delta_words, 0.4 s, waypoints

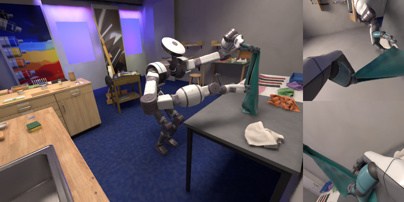R 634 374 963, 74 20 64, 65 -1 -76, 40, tips 21 28 153, 30 88 154, 6 88 154. L 707 134 1013, 69 38 -62, 66 0 75, 0, tips 21 -48 154, 25 -66 155, 6 -62 155. Base. Camera 1407, -3 41 91, 100 8 0

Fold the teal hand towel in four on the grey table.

R right 14 down 4 away 12 tipaway 0 close 1t500499500i500500500m500500500 L left 1 tipaway 0 open 1t505465485i504522491m501511494
